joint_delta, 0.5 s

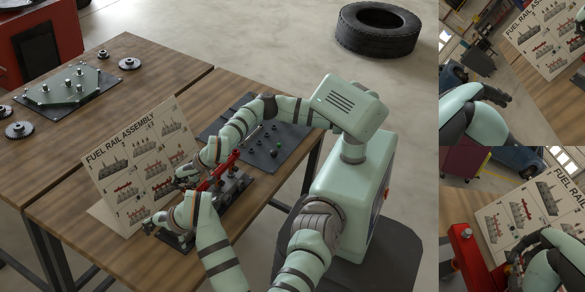R joints 97 13 -69 86 82 -99 104, 481 158 134, 0 0 -100, 95 32 0, 3, tips 4 28 90, 17 50 92, 6 38 53. L joints -19 89 60 122 125 -104 60, 359 426 273, 0 0 -100, -100 0 0, 81, tips 13 10 103, 18 -89 104, 3 -89 105. Torso joints 238. Base. Camera -67 970 1170, 35 -67 -66, -87 -49 3

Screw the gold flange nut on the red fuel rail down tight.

R500504499504502495508506t500496500i499504500m500500500 L500498501499500499499500 B500500500
